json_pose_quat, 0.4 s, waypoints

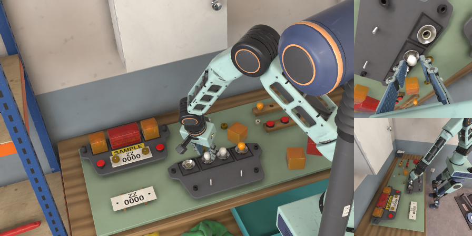R 497 219 88, 29 -24 -93, 70 71 3, 37. Base. Camera -565 561 1187, 74 -18 -64, -30 -95 -8
{"arm": {"position": [0.497, 0.219, 0.088], "rotation": [0.182, 0.376, 0.907, -0.058], "gripper": 0.037}, "base": [0.000, 0.000, 0.000]}

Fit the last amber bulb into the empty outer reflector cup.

{"arm": {"position": [0.523, 0.179, 0.128], "rotation": [0.182, 0.360, 0.913, -0.058]}}
